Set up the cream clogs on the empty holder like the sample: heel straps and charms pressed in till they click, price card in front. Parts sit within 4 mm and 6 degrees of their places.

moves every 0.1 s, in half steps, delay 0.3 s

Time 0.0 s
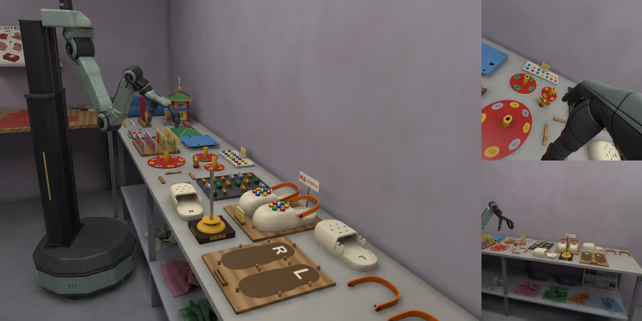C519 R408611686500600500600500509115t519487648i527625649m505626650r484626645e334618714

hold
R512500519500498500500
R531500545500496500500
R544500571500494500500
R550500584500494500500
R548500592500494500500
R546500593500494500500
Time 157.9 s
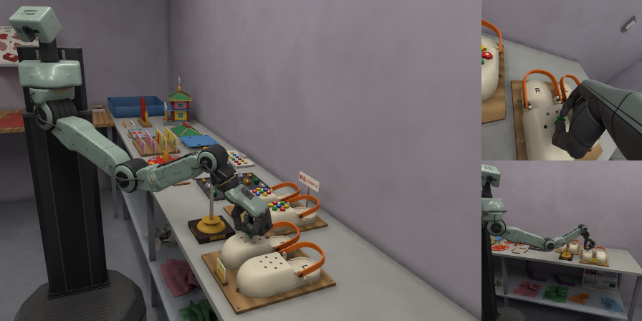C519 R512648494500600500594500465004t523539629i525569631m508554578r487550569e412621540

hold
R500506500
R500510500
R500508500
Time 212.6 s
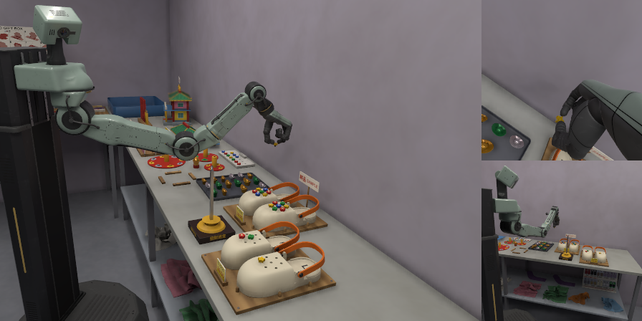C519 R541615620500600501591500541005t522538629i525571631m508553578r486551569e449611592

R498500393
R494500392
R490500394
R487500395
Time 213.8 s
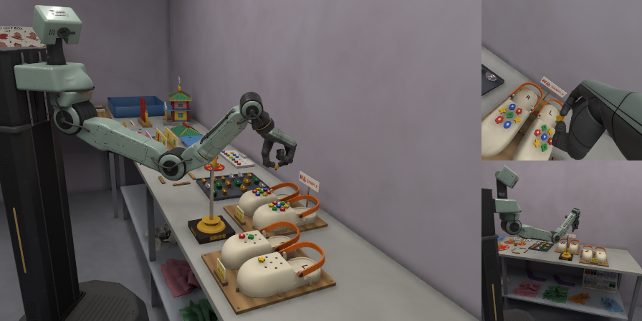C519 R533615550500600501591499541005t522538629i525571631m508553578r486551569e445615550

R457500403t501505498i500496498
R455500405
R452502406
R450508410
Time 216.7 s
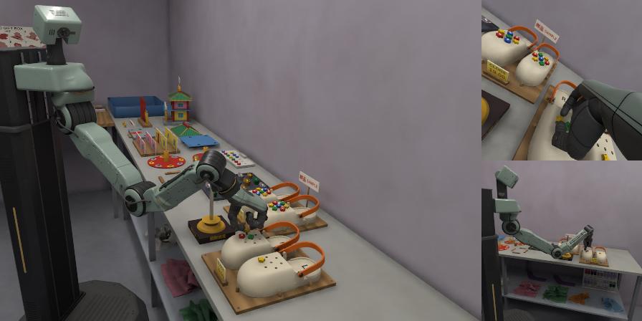C519 R510649501500600500595500531005t522538629i524571631m508553578r486551569e423637528

hold
hold
hold
Rt500502499i500498499
Rt499500500i500499500
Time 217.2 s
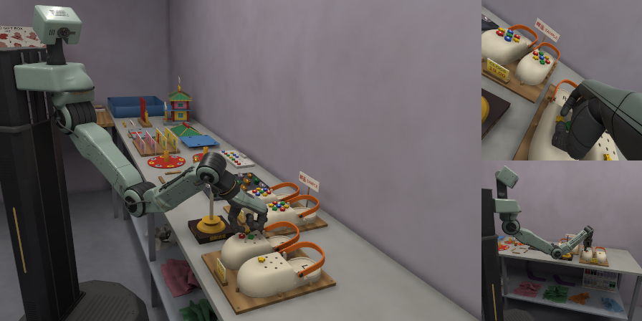C519 R510650501500600500595500531005t522538629i524571631m508553578r486551569e422638528

Rt500499500i500501500
hold
Rt501498500i500502500
Rt500497500i499505500m500499505r500499505
Rt500499500m500500507r500499506
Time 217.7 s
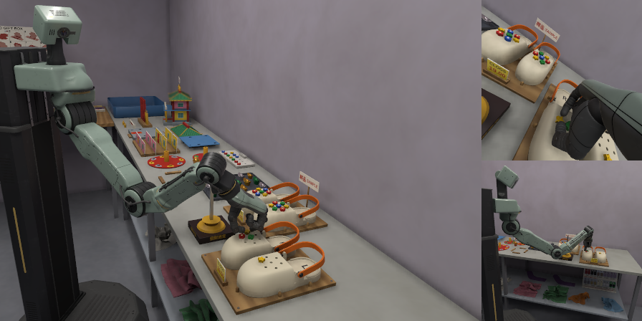C519 R510650501500600500595500531006t522537629i524572631m508553578r486551569e422638528

Rm500500507r500498508
R500480500t500499500i500503500m499500506
R500446500t500498500m499500504r500499504
R500418500m500500503
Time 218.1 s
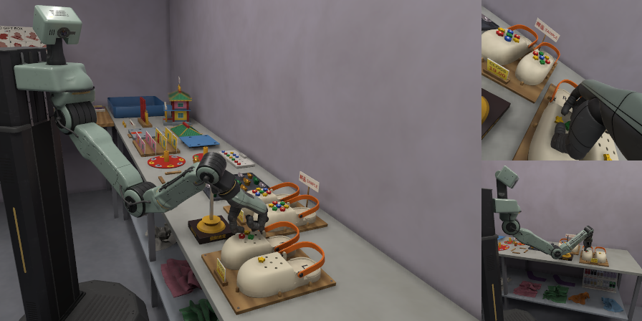C519 R510650501500600500595500531010t523535629i523576631m508552585r486549576e422638528

R500402502
R506398511500502502500m500500501
R517404528
R530422551500504500500
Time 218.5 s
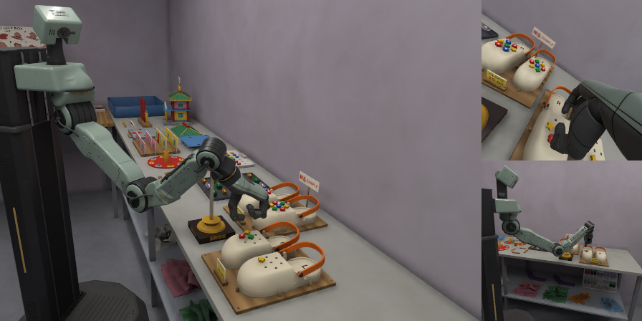C519 R510633501501600500595499531012t522534629i523579631m508552589r486548579e427629525

R540446572500506500500
R545468585500506500500
R546484593500508500500
R545492597500508500500
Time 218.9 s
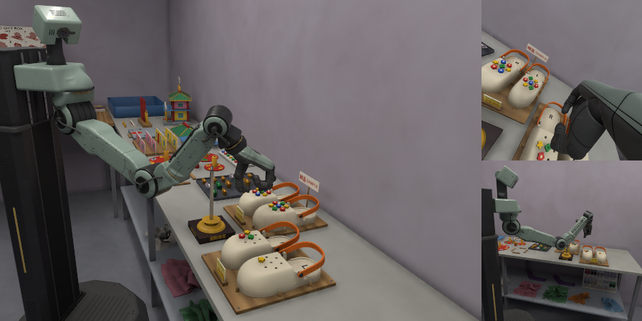C519 R516616511500600500596500528013t522534629i523579631m508552589r486548579e435618529

R541494598500508500500
R537494598500508498500
R534494599500506498500
R530496600500506500500
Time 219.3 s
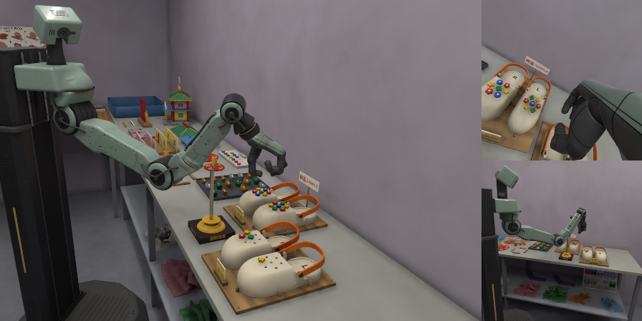C519 R526613533499600500598501522013t522534629i523579631m508552589r486548579e442617543

R528494602500508500500
R523494605500508498500
R519494604500506498500
R517496604500506500500
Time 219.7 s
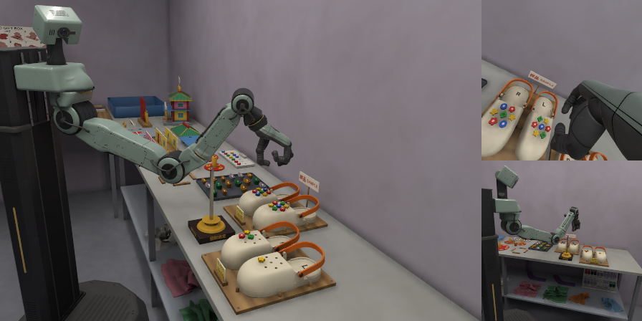C519 R533612555499600500599500516013t522534629i523579631m508552589r486548579e446617557

R515496605500508500500
R509494604500508500500
R504494605500506500500
R502496605500506500500
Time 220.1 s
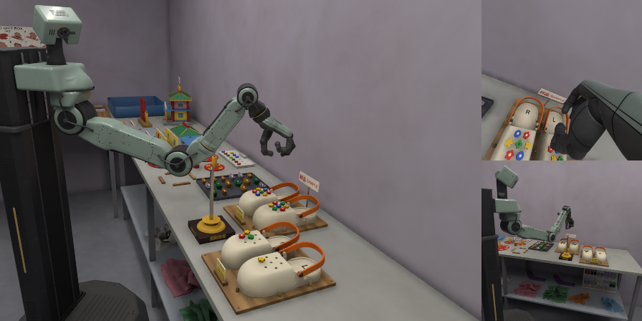C519 R537611579500600500599500511013t522534629i523579631m508552589r486548579e448617573

R500496606500506500500
R496494605500506498500
R492494605498508498500
R490494606500508500500
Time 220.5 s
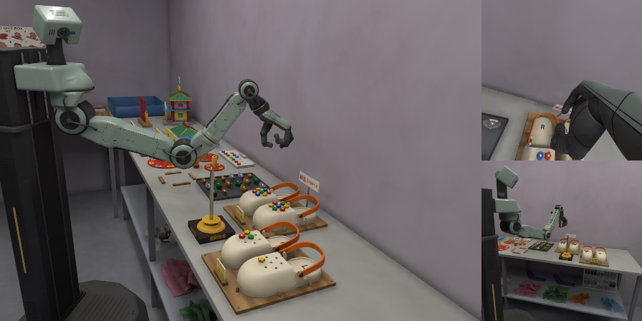C519 R537610603499600500600501505013t522534629i523579631m508552589r486548579e448615589

R486494605500506500500
R482496603500506500500
R480496602500506500500
R476494603500506500500
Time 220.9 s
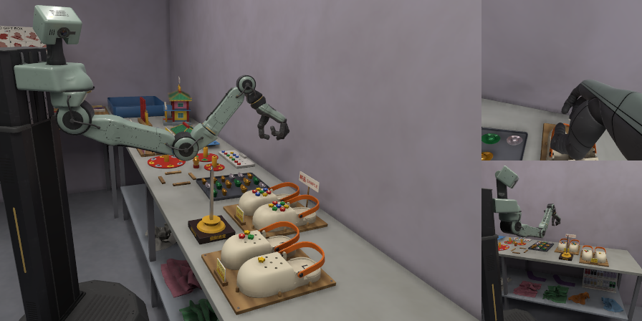C519 R535609626500600500600500500013t522534629i523579631m508552589r486548579e446612605

R472494602500508500500
R468494602500508498500
R467494599500506498500
R465494599500506500500
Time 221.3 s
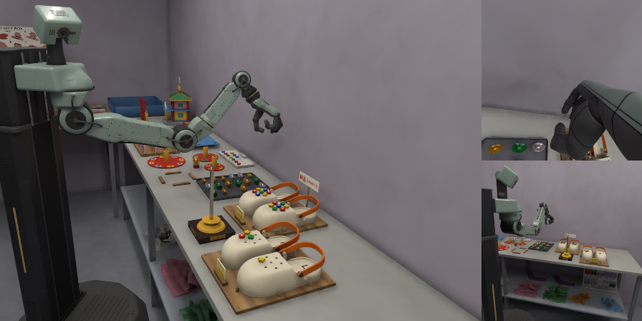C519 R530608650499600500600501494013t522534629i523579631m508552589r486548579e442608619

R461494598500506500500
R457494595500506500500
R454496594500506500500
R452496594500506500500
